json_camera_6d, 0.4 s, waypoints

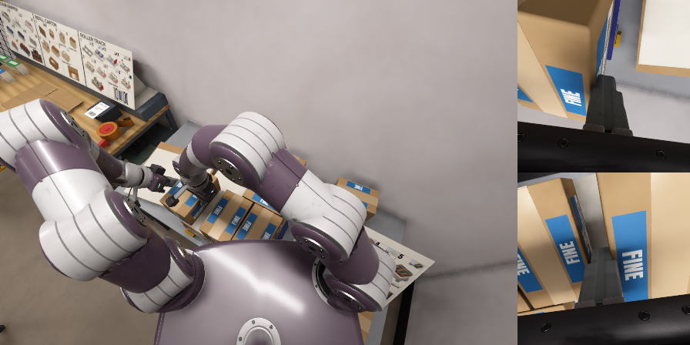R -187 92 723, -5 51 86, -86 -46 22, 0. L -301 37 761, 39 16 91, -80 -42 42, 0. Base. Head 0 58. Camera 995, 0 -53 -85
{"right": {"position": [-0.187, 0.092, 0.723], "rotation": [-0.512, 0.724, -0.463, -0.858, -0.463, 0.225], "gripper": 0.000}, "left": {"position": [-0.301, 0.037, 0.761], "rotation": [-0.453, 0.891, 0.036, -0.802, -0.424, 0.421], "gripper": 0.000}, "base": [0.000, 0.000, 0.000], "head": [-0.001, 1.013]}

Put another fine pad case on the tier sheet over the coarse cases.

{"right": {"position": [-0.191, 0.114, 0.764], "rotation": [-0.511, 0.726, -0.460, -0.857, -0.475, 0.202], "gripper": 0.000}, "left": {"position": [-0.295, 0.067, 0.801], "rotation": [-0.446, 0.895, 0.027, -0.803, -0.413, 0.430], "gripper": 0.000}, "base": [0.000, 0.000, 0.001], "head": [-0.003, 1.013]}
